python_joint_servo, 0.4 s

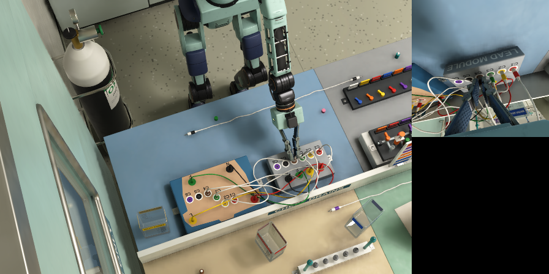R joints -10 43 -7 106 -1 -7 6, 690 40 922, 64 0 -77, -2 100 -2, 10. Torso joints 399. Base. Camera 1317 -436 2838, -38 10 -92, 31 95 -2
arm.servo_j([-0.182, 0.742, -0.122, 1.844, -0.016, -0.128, 0.107])
arm.gripper.move(0.010)
torso.move(0.399)
base.move(0.000, 0.000, 0.000)

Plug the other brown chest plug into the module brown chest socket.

arm.servo_j([-0.174, 0.737, -0.115, 1.846, -0.019, -0.129, 0.107])
arm.gripper.move(0.020)
